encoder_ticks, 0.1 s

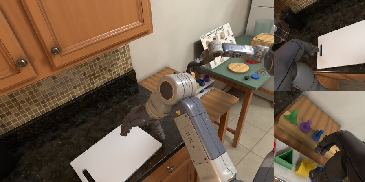R joints 77 72 -78 115 45 -89 58, 458 -359 153, 0 0 -100, 87 -48 0, 42, tips 15 17 124, 24 73 125, 6 76 125, -10 41 60, -22 40 54. L joints 58 93 -51 99 75 -98 35, 496 274 336, 0 0 -100, -100 0 0, 96, tips 15 12 123, 21 -106 124, 4 -106 125, -13 -107 122, -28 -104 102. Torso joints 622. Base. Camera 291 616 795, 42 -69 -59, -90 -42 -15
2926,2863,1160,3355,2562,1034,2704,42,15,17,124,24,73,125,6,76,125,-10,41,60,-22,40,54,2712,3105,1463,3171,2903,928,2442,96,15,12,123,21,-106,124,4,-106,125,-13,-107,122,-28,-104,102,622,0,0,2048

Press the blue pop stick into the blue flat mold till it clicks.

2888,2887,1186,3266,2584,1061,2664,38,15,20,124,24,73,125,6,74,125,-10,40,64,-22,40,56,2711,3105,1462,3170,2902,928,2442,96,15,12,123,21,-106,124,4,-106,125,-13,-107,122,-28,-104,102,622,0,0,2048
